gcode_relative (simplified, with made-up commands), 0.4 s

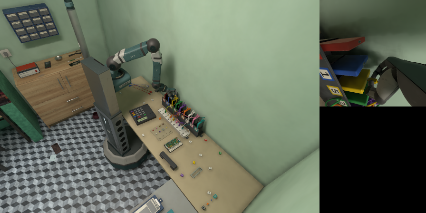R 390 -388 173, -2 -68 -74, 98 -15 11, 1, tips 19 35 107, 18 58 108, 7 45 63. Base. Camera -541 -1028 1249, 51 46 -73, 68 -73 1

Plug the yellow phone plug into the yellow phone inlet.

G91 G1 X-0.5 Y0.6 Z-1.4 A0.6 B-0.2 C-0.4 S0.0
M100 (thumb) -1.6 0.1 -1.3
